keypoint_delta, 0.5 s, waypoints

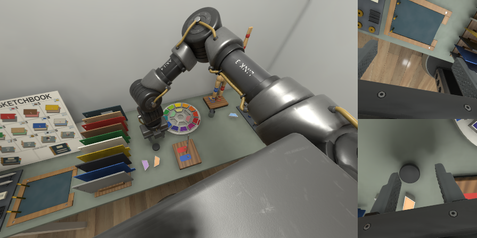R -107 572 316, -2 100 4, 90 0 44, 51. L -569 329 109, 0 100 0, 91 0 42, 110. Base. Head -25 53. Camera 639, 0 80 60, 100 0 0

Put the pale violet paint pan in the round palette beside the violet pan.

R475523378478492500435492551 L500500500 B500500500 E500500
